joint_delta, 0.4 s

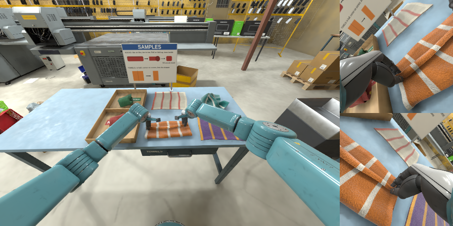R joints 73 14 -82 57 46 -56 48, 639 -95 844, -8 -1 -100, 99 9 -9, 0, tips 14 39 124, 21 54 126, 4 55 124. L joints 52 13 -44 71 17 -75 42, 612 131 843, -8 -1 -100, -99 -9 8, 3, tips 16 -36 124, 20 -54 126, 4 -54 124. Torso joints 322. Base. Head 0 42. Camera 146 0 1384, 74 0 -67, 0 -100 0

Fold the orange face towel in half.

R499497499494483515508536t501483501i499518500m500518501 L499501499499488517505534t500514500i501482499m500482501 B500500500 E501499
